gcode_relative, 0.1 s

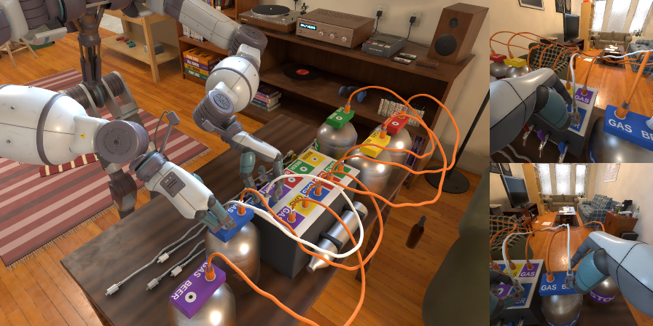R 903 -258 255, 25 46 -85, 94 -31 10, 10, tips 21 38 152, 24 82 155, 9 55 82. L 897 -98 196, 41 -35 -84, -77 -64 -11, 11, tips 27 -37 153, 23 -81 155, 9 -55 81. Base. Camera 1249 -584 781, -51 59 -63, 76 65 -1

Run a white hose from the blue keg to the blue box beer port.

T1 G91 G1 X0.0 Y0.0 Z0.0 A0.0 B0.0 C0.0 S23.8
T1 M100 (thumb) -0.6 -0.5 1.1
T1 M100 (middle) -1.0 0.0 3.1
T2 G91 G1 X0.0 Y0.0 Z0.0 A0.0 B0.0 C0.0 S15.6
T2 M100 (thumb) 0.8 -2.7 1.0
T2 M100 (middle) 0.0 -1.1 -1.2
